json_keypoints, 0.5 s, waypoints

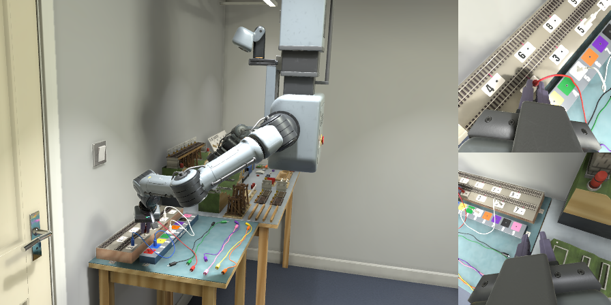R 475 -330 196, 56 33 -76, 51 -86 0, 22. L 572 122 77, 30 -44 -85, -84 -54 -2, 10. Base. Camera -160 1652 735, 24 -95 -20, -97 -25 3
{"right": {"points": [408.6, -369.1, 287.6, 464.6, -311.7, 195.9, 486.1, -348.3, 195.9]}, "left": {"points": [536.3, 175.1, 178.8, 559.0, 114.2, 76.8, 584.7, 130.5, 77.3]}, "base": [0.0, 0.0, 0.000]}

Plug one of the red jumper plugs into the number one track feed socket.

{"right": {"points": [407.4, -369.4, 286.8, 464.5, -312.0, 195.7, 485.5, -348.8, 195.6]}, "left": {"points": [536.7, 174.3, 178.4, 563.2, 116.8, 76.0, 580.5, 127.8, 76.3]}, "base": [-0.1, -0.5, 0.000]}
